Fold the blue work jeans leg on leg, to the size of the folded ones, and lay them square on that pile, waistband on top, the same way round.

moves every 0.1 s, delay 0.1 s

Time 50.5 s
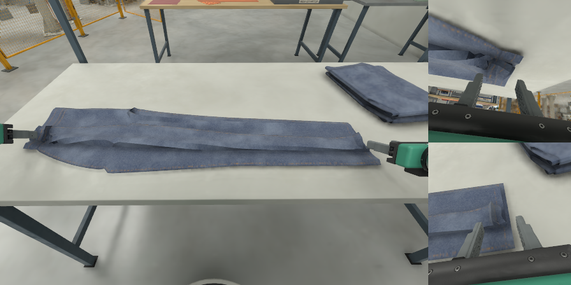C547 R611599340501559580600500500053e659572216 L365598353501570571400500501053e337572226 E500546

R499479497483500500500 L500479489489500500500
R499478497483500500500 L500478490489500500500
R499477498483500500500 L500477492488500500500
R498477498484500500500 L500477493488500500500
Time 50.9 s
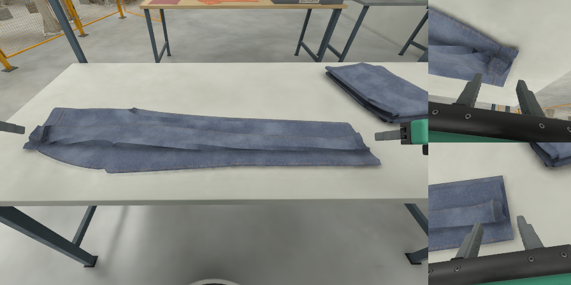C547 R611590338500577564600500500056e661567226 L365590348500580560400500501056e336570229 E500546

R498478499485500500500 L500479494488500500500
R498481499487500500500 L500482494489500500500
R498485499490500500500 L500485496492500500500
R499489499493500500500 L500489497495500500500
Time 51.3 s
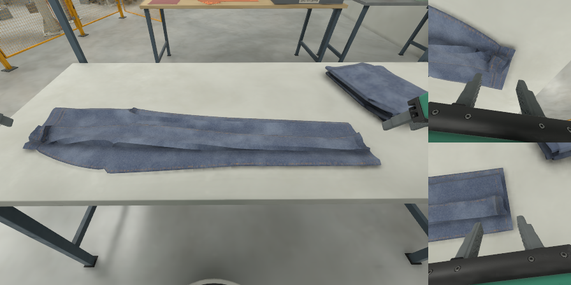C547 R610581338500589545600500500056e661560241 L365581346500590545400500501056e336564238 E500546

L500494498497500500500
hold
R500499499
hold
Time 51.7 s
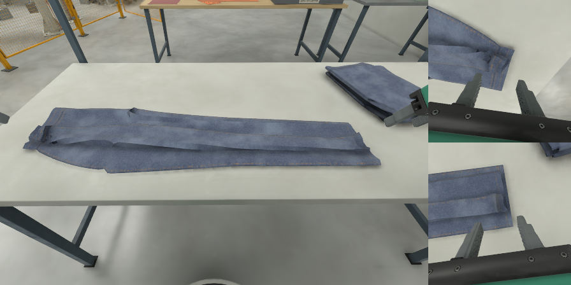C547 R610580338500590543600500500056e661559243 L365580346501591542400500501056e336563240 E500546

L501499500
R499500500499498499500 L502499501499502501500
R498500501497496497500 L504499502498504503497
R497500503496493496500 L507500504497507504500
R496501504496490496497 L510501506496510504500
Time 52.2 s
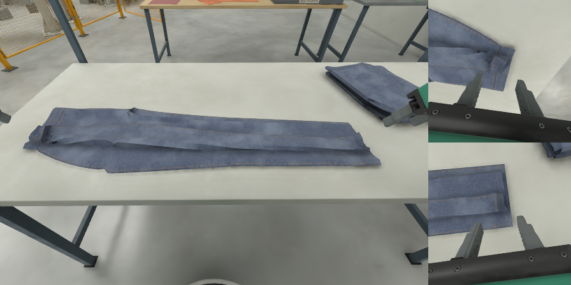C547 R609580339501592540600498504056e661558244 L366580346500591540400497505053e336561241 E500546

R494502504495487495500 L513501507495513505500
R493502504494486494500 L514502508494515506500
R493502505494485494500e496488517 L514502509494515505500
R493503505494485495500 L514503509494515505500
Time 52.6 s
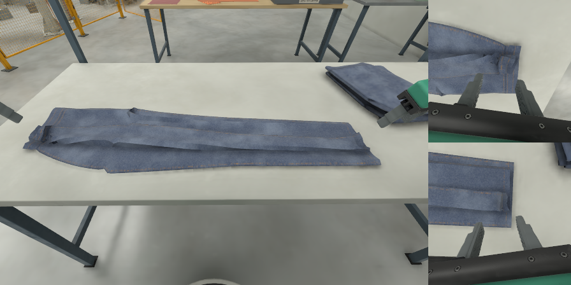C547 R607581341501594533597491523053e660556251 L371581350500594533403491524053e337557248 E500546

R493503504494485496500 L514503509494516505500e505485522
R493504504494484496500 L515503508494516504500e506483522
R494504505494484496500 L515503509494515504500e506486522
R494504505494484496500 L515504508494516504497
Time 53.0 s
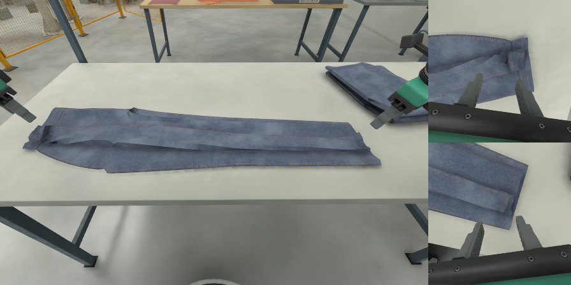C547 R604582343500597524588489545053e658551257 L377582354500597525412488546053e339551257 E500546

R493505505494484497500 L515505509494516503500
R493505505494484497497 L514504509494516502500
R493505505494484497500 L514504508494516502500
R493505505494484498500 L514504508494516502500
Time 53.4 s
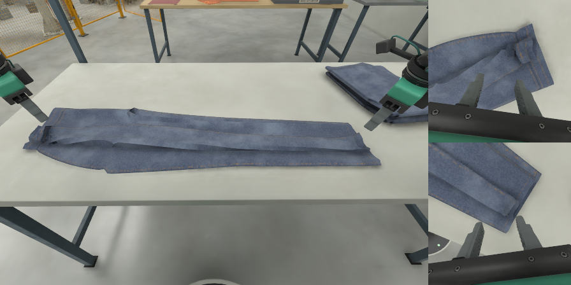C547 R601585346500599514573490568053e655548265 L384585358500599514428490569050e342547268 E500546

R493506504494484498500 L514506509494516502500
R493506505494484498500 L515507509494516502500
R493507505494484499500 L515507509494516501500e512491523
R493508505494484500500 L515508508494516500497e512491522
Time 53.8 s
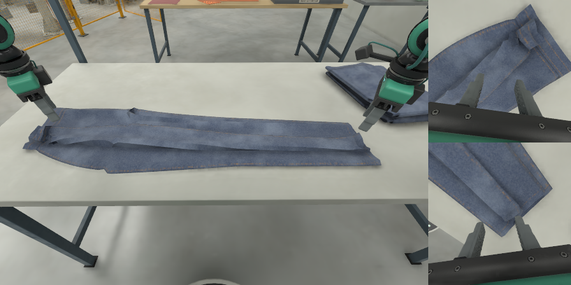C547 R598588348500600506557495582050e653547270 L390588362500600507444494583050e345545275 E500546

R494509504494484500500 L514508508494516500500
R493510505494484500497 L514509508494516500500
R493511505494484500500 L514510509494516500500
R493511505494484500500 L515511509494516499500
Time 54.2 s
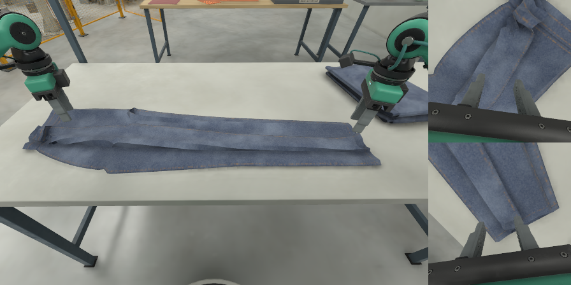C547 R595592350500600497537503593047e650547277 L396592365500600497465503593047e350542284 E500546

R493511505494484501500 L515512509494517498500
R493512504494484502500 L514512508494516498500
R493511504494485502500 L513511508494514498500
R495510504495487502500 L511509507495513499500
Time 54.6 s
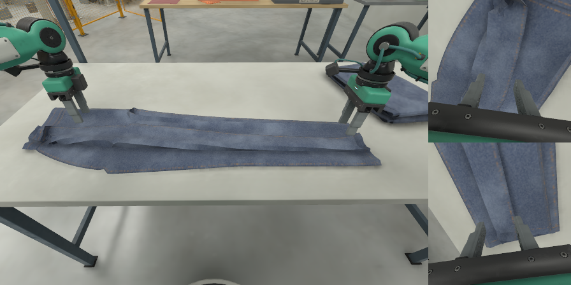C547 R593597353500599488514512598047e647548283 L402597369501599488487512598047e356543293 E500546

R496507503497490501500 L508507505497510499500
R497505501498494501500 L506504502498506499500
R498502499499497501500 L503502500499503499500
hold
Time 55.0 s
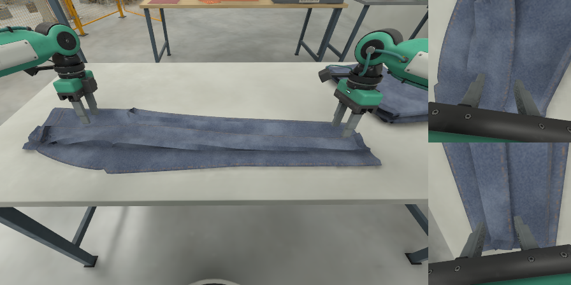C547 R591600354500599483501517599047e645549287 L405600371500599483500517599047e360544298 E500546

hold
hold
R500503500501499499500 L500503499501500500500e502498502
R500507500502499499500e499499501 L500507499502500501500
R500510499502500500500 L500510499502500501500
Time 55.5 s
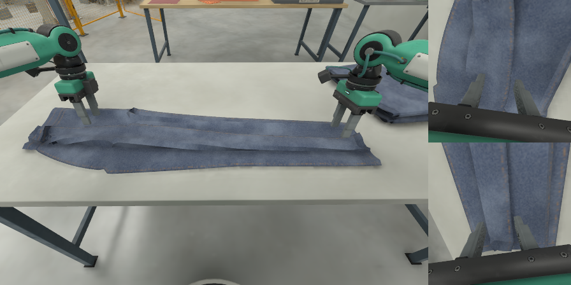C547 R591601354500599484500516599047e645549287 L405601371500599484501516599047e360544298 E500546

R500509499503500500500 L500510499503500500500
R500510500503500500500 L500510499
R500510500503500500500 L500510499503500500500
R500510499502500500500 L499510499
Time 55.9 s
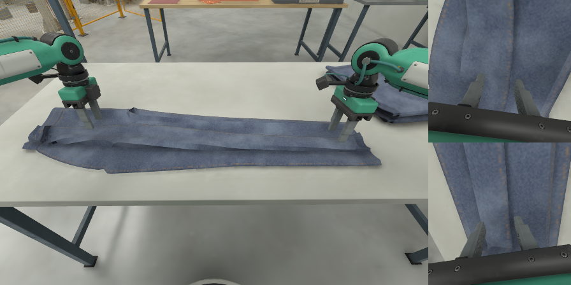C547 R591606354500599487500513599047e646550287 L405606372500599487501513599047e359545298 E500546

R500509499502500500500 L499509499503500500500
R500505500 L500505500
hold
hold
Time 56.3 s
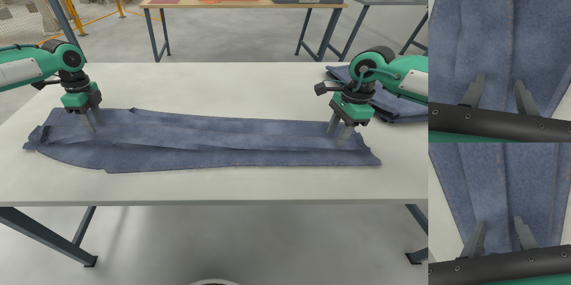C547 R591609354501599489500511599047e646551286 L405609372500599490501510599047e358547297 E500546

R500499499
hold
R500500499 L500500498
R500501499 L500501498
L500501499
R500501499 L500501499
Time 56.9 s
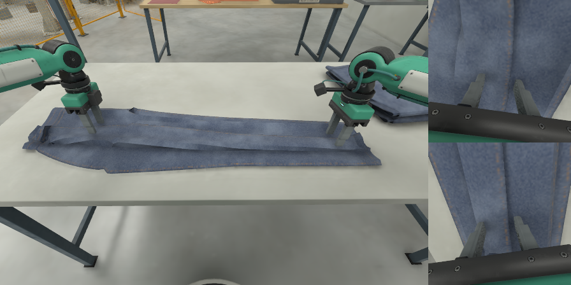C547 R591609354501599489500511599047e646551286 L405610371500599490501510599047e358547297 E500546

R500501499 L500501499
R500501499 L500501499
R500501499 L500501499
L500501499
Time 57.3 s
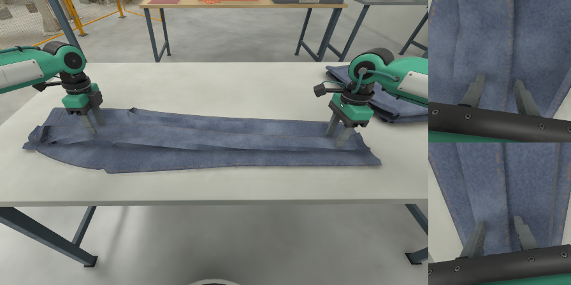C547 R591610354501599489500511599047e646552286 L405610372500599490501510599047e358547297 E500546

R500501498 L500501499
R500501498 L500501499500500500497
R500501499 L500501499500500500509
R500501499
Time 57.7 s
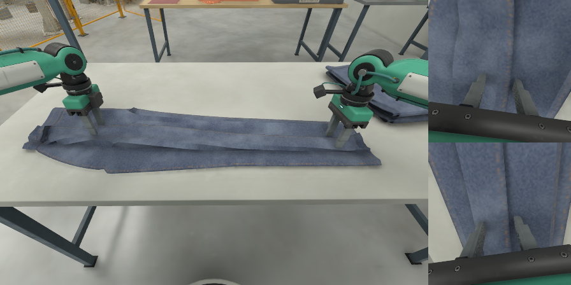C547 R591611354501599489500511599047e646552286 L405611371500599490501510599046e358547297 E500546

R500501499 L500501499
R500501499
hold
hold
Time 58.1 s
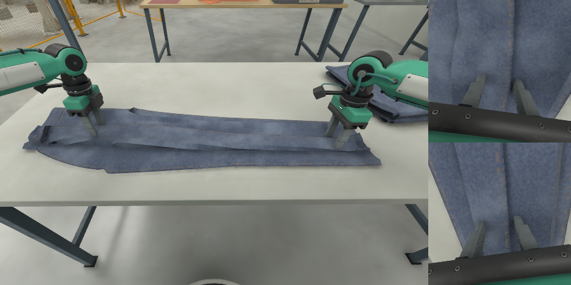C547 R591611354501599489500511599047e646552286 L405612371500599490501510599046e358548297 E500546

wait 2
R500500499
R500501499 L500501499
R500501499
R500501499
R500501499
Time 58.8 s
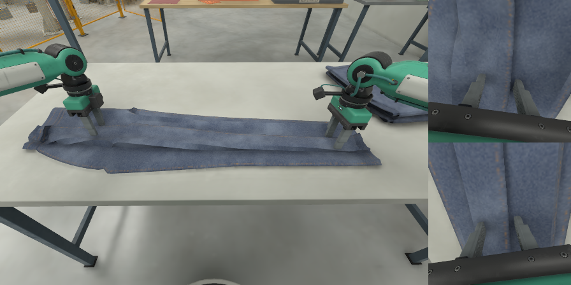C547 R591612354501599489500511599047e646552286 L405612372500599490501510599046e358548297 E500546

R500501499
hold
R500500499500500500492 L500500499500500500493
R500501500 L500501500
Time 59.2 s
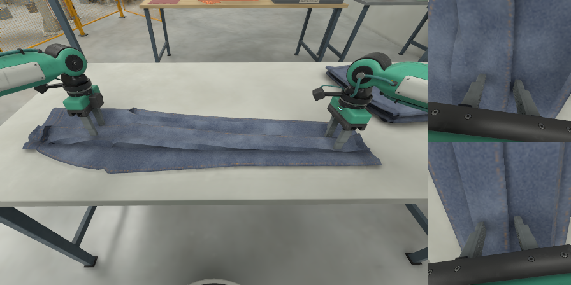C547 R591612354501599489500511599047e646552286 L405612372500599490501510599046e358548297 E500546

R500501501500500500490 L500501501500500500490
R500500503500500500493 L500500502
R500500503500500500490 L500500503500500500492
R500500503 L500501504
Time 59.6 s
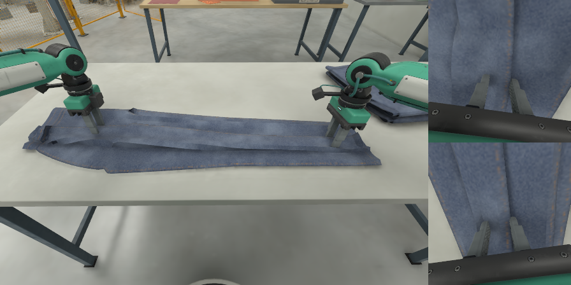C547 R591613355500599489500511599026e646552286 L405612372500600490501510600025e358548297 E500546

R500501503501500500493 L500501503500500500494
R500501504 L500501503
R500500504500500500493 L499501503500500500493
R500500504 L499501504
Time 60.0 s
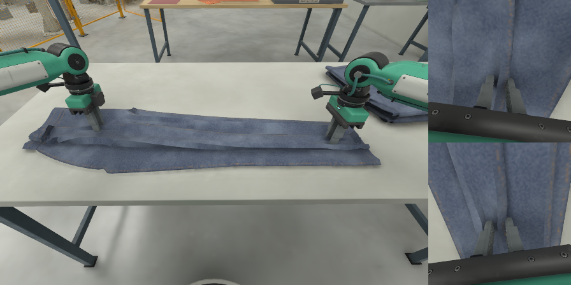C547 R591613357500599490500510599013e646553287 L405612374500600490501510600013e359548299 E500546

R500501503500500500496 L499501503500500500495
R500501503 L500501503
R500500503501500500495 L500502503
R500500503501500500495
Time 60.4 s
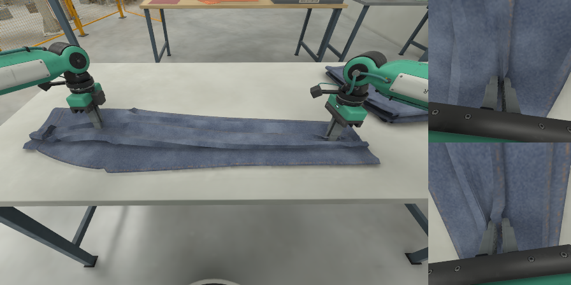C547 R591613358500599490500510599004e645553289 L405612376500599490501510599008e360548300 E500546

R500501502 L499501501
R500501501500500500500
hold
R500501500500500500490
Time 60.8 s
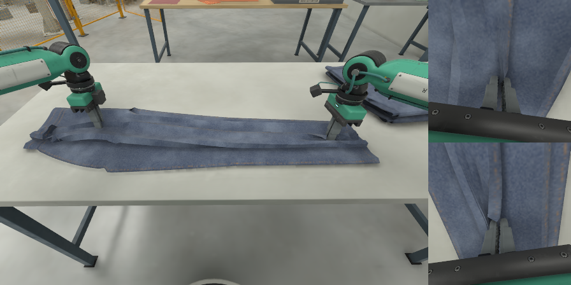C547 R591613359500599489500511599004e644553289 L405612376500599490501510599008e360548300 E500546

hold
hold
R500500500
hold
hold
R501501500
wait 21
R500500500
hold
R500501500
L499501500
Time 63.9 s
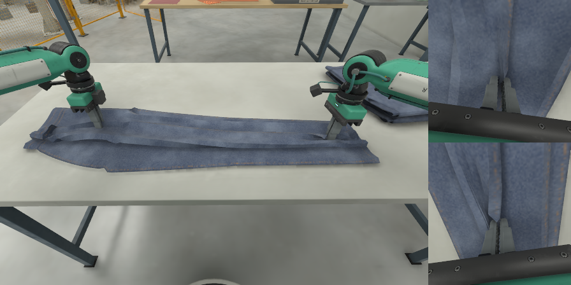C547 R591613359500599489500511599004e644552289 L405612376500599490501510599008e360548300 E500546

hold
hold
L500501500
R501500500
hold
hold
R500501500
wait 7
R501500500
hold
hold
hold
hold
R500498500502500500500 L499498500
R500495499503501500500 L499495499501500500500
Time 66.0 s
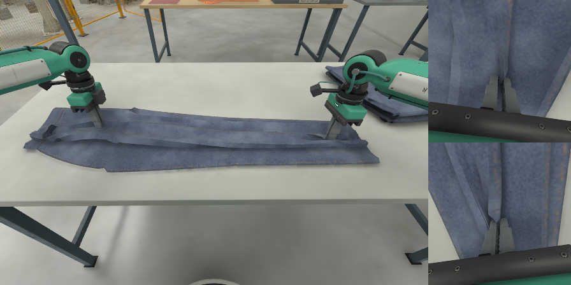C547 R591613359500599489500511599004e644553289 L405612376500599490501510599007e360548300 E500546

R501490499504501500500 L499491498503500500500
R501486499504500500500 L500487497504500500495
R501482498505500500500 L500483496505500500500
R501482497506500500500 L499481496506500500500
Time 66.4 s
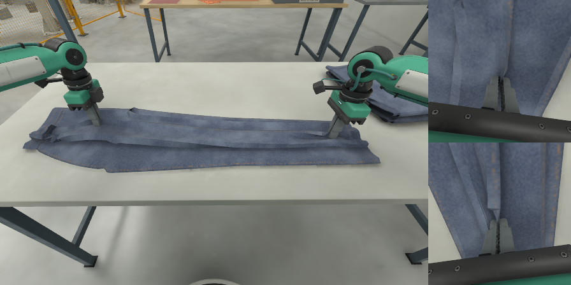C547 R591609359500600494501506600003e646552287 L405609375500600493501507600003e359547298 E500546

R501482497507500500500 L499480495508500500500
R501483497508500499500 L500480493509500500500
R501485496509500499500 L500481492509500500500
R502485496510500500500 L499482491509500500500
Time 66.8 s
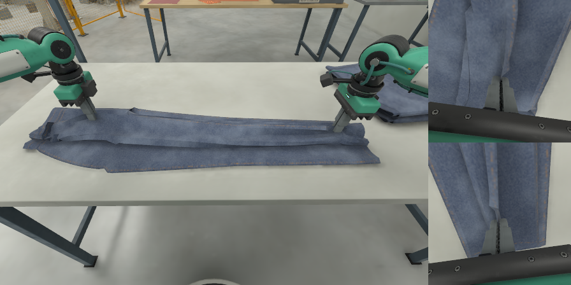C547 R591602358500600503501497600003e648550282 L405601374500600503501497600002e355546292 E500546

R502486495510500500500 L499484491510500500500e490495482
R502487495510500500500 L499485491510500500500e490497482
R502489495510500500500 L499486490510500500500
R502490496511500500500 L499487489510500500500
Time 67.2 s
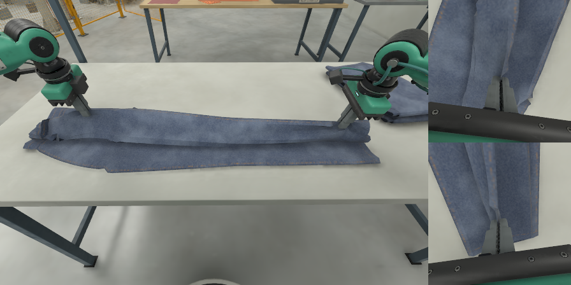C547 R592597356500598518501482598003e651551276 L405594370500599517500483599002e350544285 E500546

R502491496511500500500 L499488489510500501500
R501492495510500500500 L499489489510500501500
R501494495509500500500 L499491490509500500500
R501495496508500500500 L499492491508500500500
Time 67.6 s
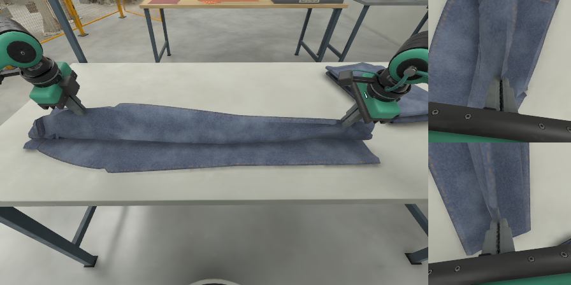C547 R592593355500595532501468595003e654552269 L404590366500595531501469595002e346546277 E500546

R502496497506500499500 L499494493506500500500
R502498498504500499500 L499496495505500500500
R502499499503501500500
L499498499
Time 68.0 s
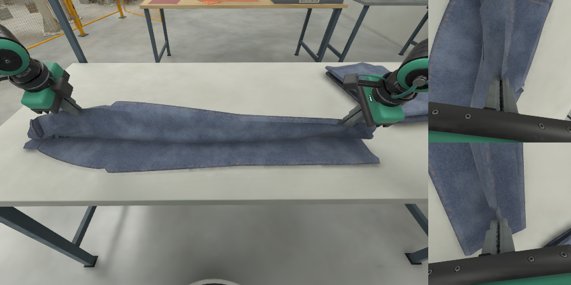C547 R592592354500591540500460591003e656553265 L404587363501592540500460592002e343548271 E500546

hold
hold
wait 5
R501499498501499499500 L499500498501499501500
R501500497502499499500 L499500496503499501500
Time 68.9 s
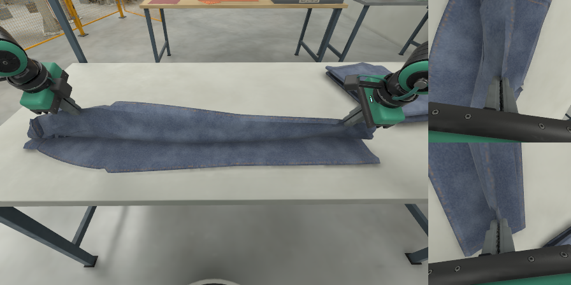C547 R592592354500591542501458591003e656554265 L404587363501591541500459591002e343548271 E500546

R502500495504500499500 L499500493505500501500
R502501494506500500500 L499500491507500501500
R501501493508500500500 L500501489509500501500
R501502492510500500500 L500501488510500500500
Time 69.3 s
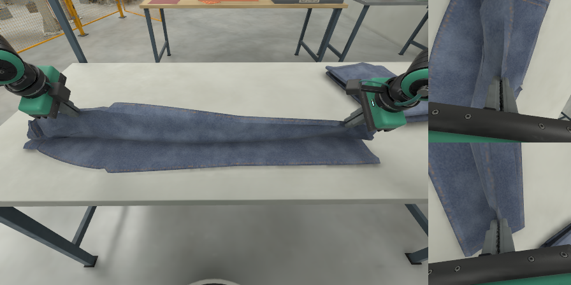C547 R592592352500589546500454589003e657555261 L404587361500589547500453589002e342550267 E500546

R502502491510501499500 L499503487510500500500
R502503491510501499500 L499504487510500500500
R501504491510500500500 L499506486510500501500
R501506490510500500500 L499507485510500501500
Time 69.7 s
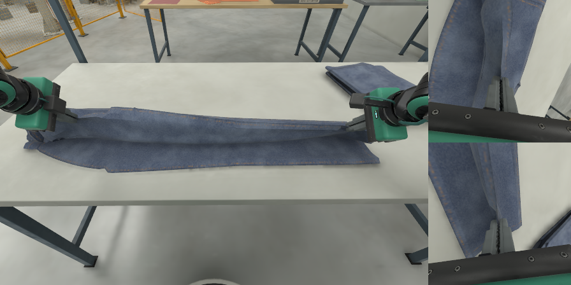C547 R592593349501581558500442581003e659558254 L404589356500581559500441581002e339555258 E500546

R502507490510500500500 L500508484510499500500
R502507490509501500500 L500509485509499500500
R502508491508501500500 L500511486507500500500
R502509491507500500500 L499512486506500500500
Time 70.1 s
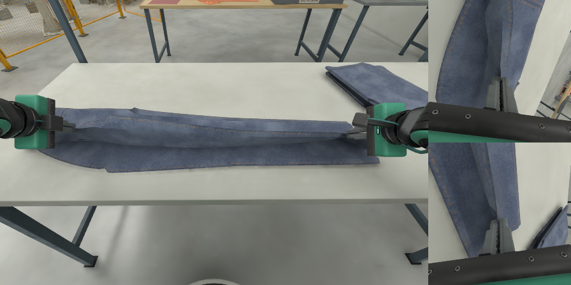C547 R592596346500573569500431573003e661561246 L404592351500572569500431572002e337560249 E500546

R501510492506500499500 L499513487506500500500
R501510492505500499500 L500514488506500501500
R501511493505501500500 L500516489505500501500
R502511493504501500500 L500516489504500500500
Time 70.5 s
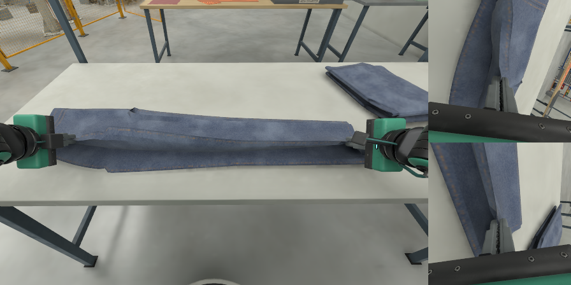C547 R592600343501566575499425566003e661563240 L404598346500566575500425566002e336563241 E500546

R501510494503500500500 L500514490503500500500
R501509496502500500500 L499512492502499500500
R502508498 L499510495
R502506499 L500507497501500500500
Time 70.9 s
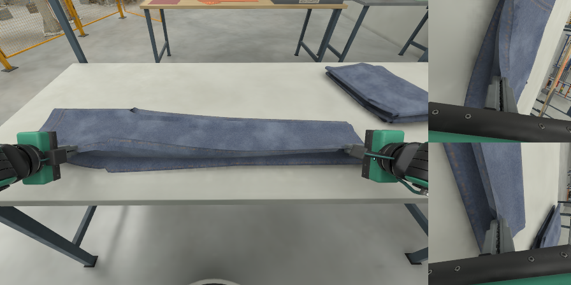C547 R592604341500562578500422562003e661564237 L404604342500562578500422562002e336565236 E500546

L500503498
hold
R501500499
hold
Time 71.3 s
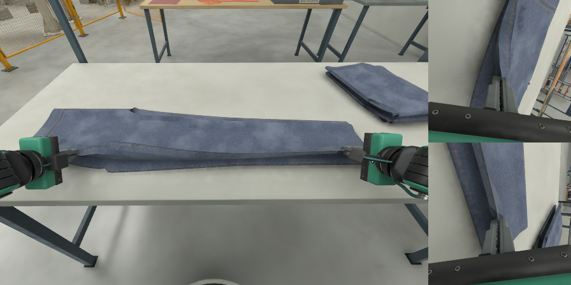C547 R592606340500562578500422562003e661564236 L404606341500562579500421562002e336565235 E500546

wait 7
R501501498499500500500 L501500496495500500500
R500502497498500500500 L503501493489500500500
R499503496496501500500 L505501492485500500500
R499502496496501500500 L506502492485500500500
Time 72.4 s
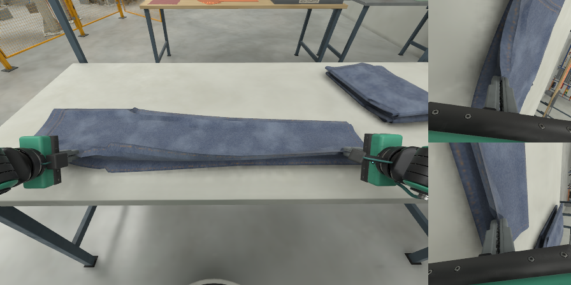C547 R592606340500563577500423563003e661564236 L404606340500567574500426567002e336565237 E500546

R499501496495500500500 L506501492487500500500
R498500495496500499511 L505500492490500500511
R499499496496500499500 L503498495493500500500
R499498496497500500523 L501498497496500500521
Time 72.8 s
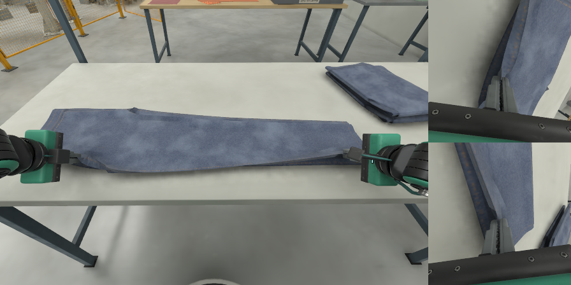C547 R591607338501568573500427568003e661563238 L407607337500580560500440580005e336563243 E500546

R500496497498500500500 L500497497496500500500
R500496497498500500500 L500496496496500500500
R500497496497500500500 L500496496495500500500
R500497495496500500500 L500497495495500500500
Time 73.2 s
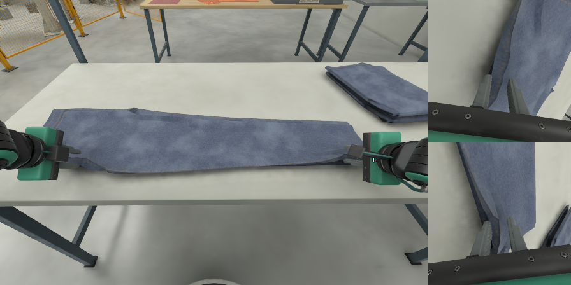C547 R591606337501571570500430571026e661563239 L407606336500583555500445583026e336562245 E500546

R500496492494500500500 L500497493493500500500
R501496490492500500504 L500496490490500500504
R501494489490500500500 L500493489487500500500
R501491489488500500504 L500491488486500500500
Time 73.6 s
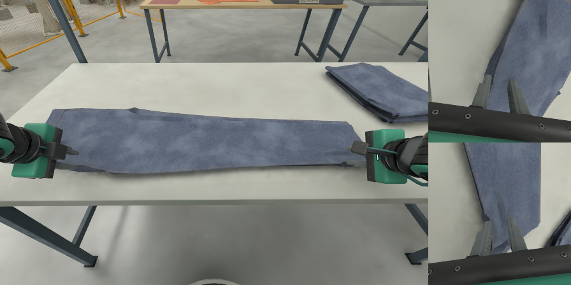C547 R591605334501577564500436577029e661563239 L407605333500589546500454589030e336561247 E500546

R501488490487500500500 L500489490486500500500e503489514
R502487491486500500503 L500486492487500500500
R503484494486502501500 L500483495488500500500
R504482497486504501503 L500483496488500500500
